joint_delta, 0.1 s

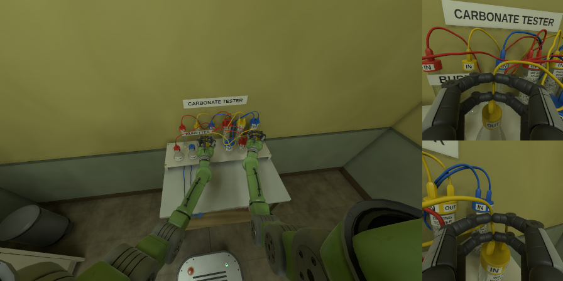R joints 10 17 -6 78 79 21 -11, 718 -389 211, 88 -47 1, -47 -87 19, 0, tips 19 -8 132, 18 6 132, -18 7 133, -18 -7 133. L joints -29 18 3 65 69 24 9, 719 -64 209, 99 -16 2, -16 -99 0, 0, tips 18 9 132, 18 -6 132, -18 -6 132, -18 8 132. Torso joints 743. Base. Camera 112 -13 830, 68 -9 -73, -13 -99 0

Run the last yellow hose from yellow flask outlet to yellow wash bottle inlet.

R489513494487464533524500t500517486i500474478m500472477r500525478 L500500499502494501504501t501483488i500524481m500525481r500475481 T501 B500500500
